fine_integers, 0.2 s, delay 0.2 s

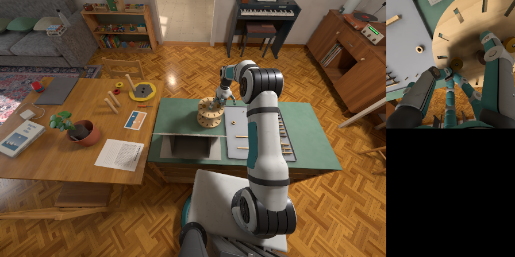R 705 143 170, 0 -3 -100, 91 42 -1, 5, tips 0 -10 147, 89 -29 145, 6 9 147, -7 9 147, -89 -29 145. Base. Camera 10 202 935, 50 10 -86, 20 -98 0
70485,14261,16995,16857,26333,-380,522,0,-993,14722,8850,-2876,14477,618,870,14690,-694,883,14681,-8879,-2890,14510,0,0,0

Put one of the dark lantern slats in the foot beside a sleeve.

70535,14281,17549,16743,26408,-400,1008,0,-1394,14632,9150,-2976,14377,776,1152,14616,-944,1159,14597,-9179,-2990,14409,-1,4,-1
